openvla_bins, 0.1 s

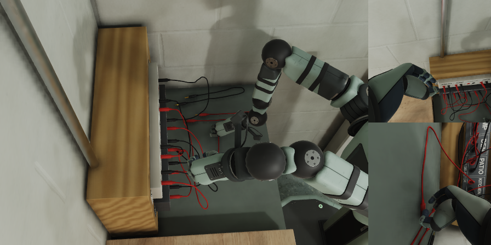R 131 31 1539, -32 1 95, -87 39 -30, 10, tips 14 23 91, 14 56 92, 5 36 63, -8 34 56. L 39 78 850, -8 -13 99, 90 -44 1, 9, tips 13 -29 105, 18 -50 105, 3 -50 105, -10 -51 102. Base. Camera 1363, -1 -50 -87

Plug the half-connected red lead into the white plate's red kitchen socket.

128 128 132 127 127 123 32 128 128 128 128 128 128 128 128 128 128 128 128 128 128 128 128 128 128 28 128 128 128 128 128 128 128 128 128 128 128 128 128 128 128
